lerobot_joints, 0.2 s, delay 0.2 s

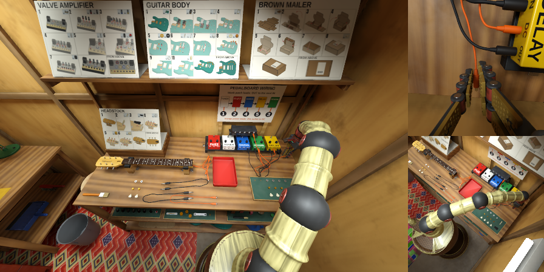R joints 40 49 19 54 0 57 50, 620 -500 64, 1 0 -100, 100 -1 1, 9. Torso joints 246. Base. Camera 61 175 901, 70 -7 -71, -11 -99 0
{"j1.pos": 40.4, "j2.pos": 48.8, "j3.pos": 19.4, "j4.pos": 53.6, "j5.pos": 0.1, "j6.pos": 57.4, "j7.pos": 50.1, "grip.pos": 7, "t1.pos": 246.4, "forward.pos": 0.0, "left.pos": 0.0, "turn_left.pos": 0.0}

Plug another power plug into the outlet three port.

{"j1.pos": 38.4, "j2.pos": 42.8, "j3.pos": 18.3, "j4.pos": 56.6, "j5.pos": 0.3, "j6.pos": 62.6, "j7.pos": 36.0, "grip.pos": 0, "t1.pos": 246.4, "forward.pos": 0.1, "left.pos": 0.0, "turn_left.pos": 0.0}
